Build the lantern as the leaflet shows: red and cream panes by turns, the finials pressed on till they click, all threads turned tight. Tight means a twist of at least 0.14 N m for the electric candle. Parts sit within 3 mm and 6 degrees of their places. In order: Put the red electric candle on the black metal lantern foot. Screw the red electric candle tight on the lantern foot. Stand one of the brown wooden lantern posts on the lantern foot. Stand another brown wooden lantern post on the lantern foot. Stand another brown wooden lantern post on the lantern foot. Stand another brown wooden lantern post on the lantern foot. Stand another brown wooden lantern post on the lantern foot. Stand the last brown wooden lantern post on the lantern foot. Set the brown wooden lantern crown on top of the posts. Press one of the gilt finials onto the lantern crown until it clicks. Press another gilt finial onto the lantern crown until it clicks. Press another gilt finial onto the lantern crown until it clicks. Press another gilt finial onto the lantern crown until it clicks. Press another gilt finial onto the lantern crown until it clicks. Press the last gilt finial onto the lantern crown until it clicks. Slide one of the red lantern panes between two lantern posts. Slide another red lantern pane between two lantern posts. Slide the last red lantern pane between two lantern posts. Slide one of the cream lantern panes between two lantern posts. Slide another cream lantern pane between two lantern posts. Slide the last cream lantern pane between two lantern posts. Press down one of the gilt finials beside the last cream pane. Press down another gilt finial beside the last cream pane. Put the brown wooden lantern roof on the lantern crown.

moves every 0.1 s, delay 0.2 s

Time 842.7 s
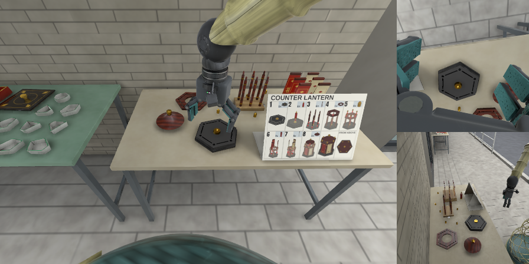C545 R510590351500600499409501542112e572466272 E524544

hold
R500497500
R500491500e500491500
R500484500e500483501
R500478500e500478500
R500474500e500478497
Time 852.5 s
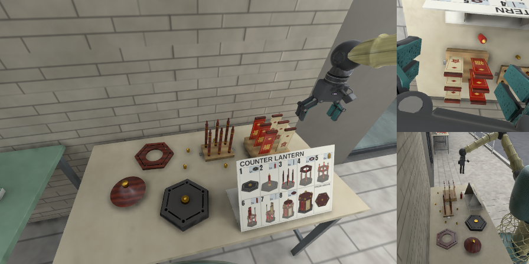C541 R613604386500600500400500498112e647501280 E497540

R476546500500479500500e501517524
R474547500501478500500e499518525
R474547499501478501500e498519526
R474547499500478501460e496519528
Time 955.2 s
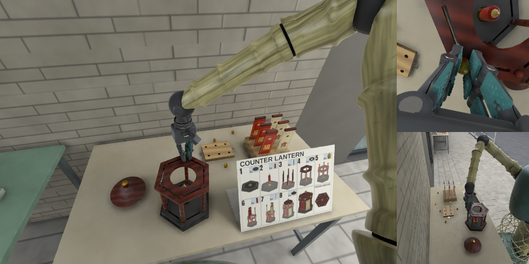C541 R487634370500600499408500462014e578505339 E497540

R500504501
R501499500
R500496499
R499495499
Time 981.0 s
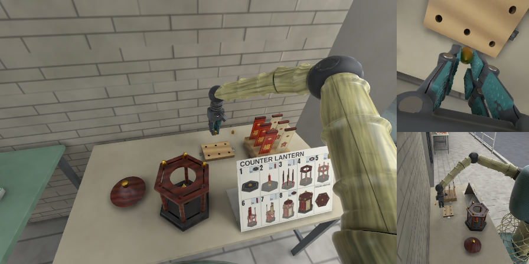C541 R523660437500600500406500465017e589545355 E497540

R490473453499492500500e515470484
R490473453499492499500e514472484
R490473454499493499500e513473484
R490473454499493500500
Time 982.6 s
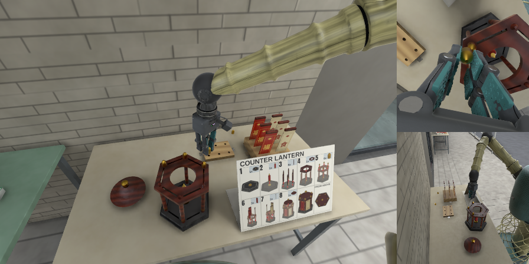C541 R506613357501600500431501428017e606500324 E497540

R492512461498494500500e492496502
R493526469499494500500e489504511
R495534478499494500500e486509515
R497532488499496501500e488510515
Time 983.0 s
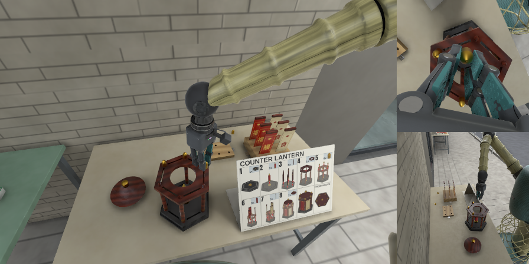C541 R502620339501600500439500421017e603498324 E497540

R498524496500498501500e491509512
R500513499
hold
hold
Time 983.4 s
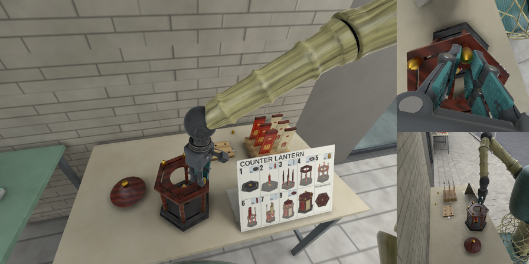C541 R501629337500600499441500419017e599501329 E497540

hold
R499506500
R499511499
R499512499
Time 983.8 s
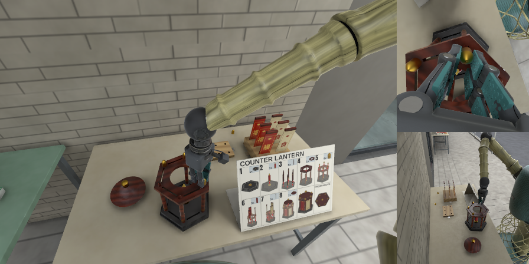C541 R501630337500600499441500419017e598501329 E497540

R500510500
hold
R500501500
hold
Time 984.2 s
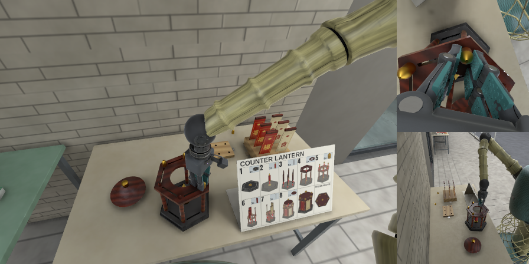C541 R501633337500600499441500419017e596502331 E497540

hold
R500501500500500500511
hold
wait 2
R501495498
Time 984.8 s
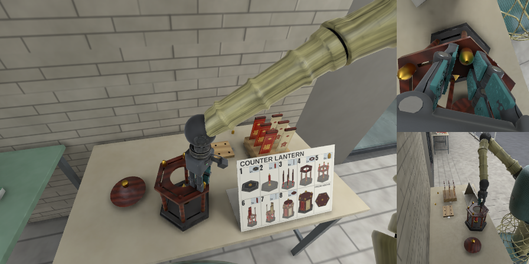C541 R501634337500600499441500419028e596503331 E497540

R505487496e512497492
R507482495
R507483495
R504489496
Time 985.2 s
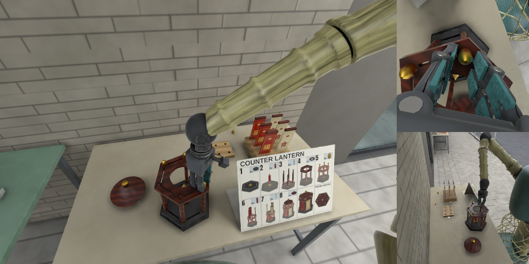C541 R503630336500600499441500419028e600501328 E497540

hold
R500500500
R500500500499500500472
hold
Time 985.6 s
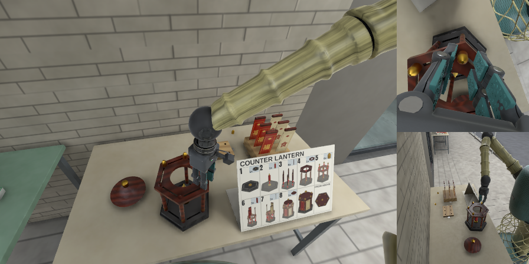C541 R504626335500600499441500419028e602500326 E497540

hold
hold
R500501500
R500505500
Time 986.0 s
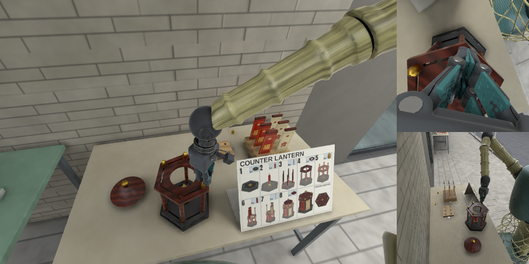C541 R504626335500600499441499419000e602500326 E497540

R500510499
R500512500e494505507
R500512500e495506507
R500513500e495506506
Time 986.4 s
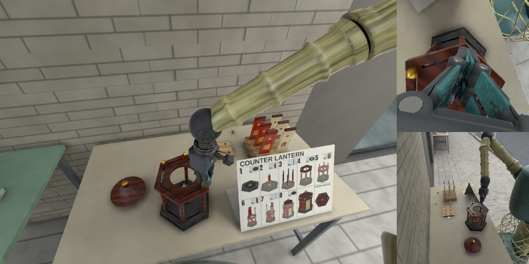C541 R504629335500600499441499419000e601501327 E497540

R500511500e496505505
R500506500500500499500e498503503
R500500500
R500496500
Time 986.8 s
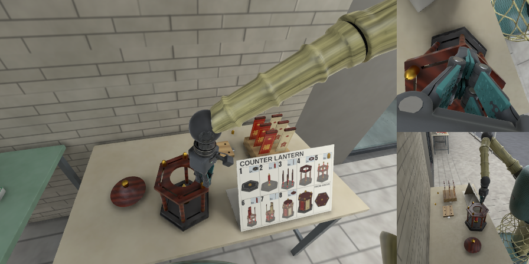C541 R504629335500600499441499419000e601501328 E497540

R500493500500500500528
R500494499
hold
hold
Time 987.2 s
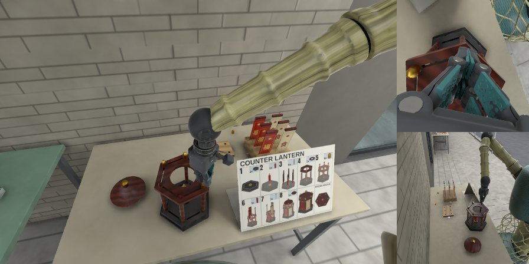C541 R504626335501600499441500419012e602500326 E497540

hold
hold
R500501500
R500509500
R499517500
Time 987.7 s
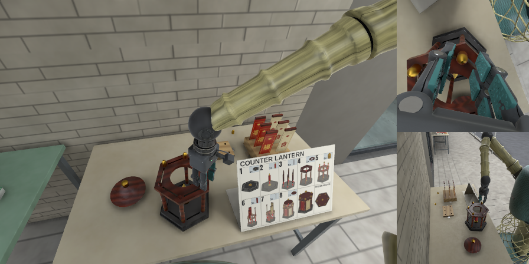C541 R504626335501600499441500419034e602500326 E497540

R499517500
R499512500
R500506500
Re503504502
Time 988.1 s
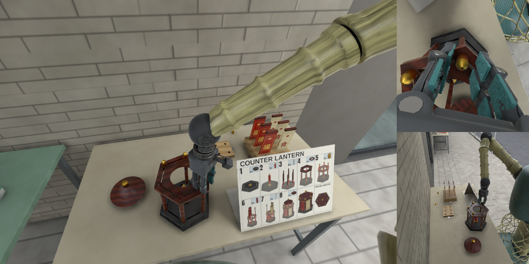C541 R504633335501600499441500419034e599502329 E497540

R500500500
R500500500500500500466
hold
hold
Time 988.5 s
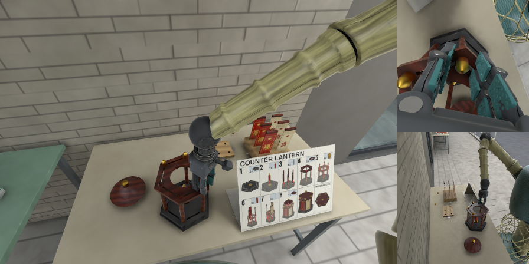C541 R504634335501600499441500419031e599503330 E497540

hold
hold
R500498500
R500497500
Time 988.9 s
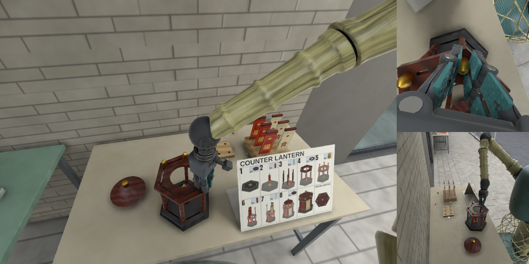C541 R504634335501600499441500419014e599503330 E497540

hold
hold
hold
R500500500
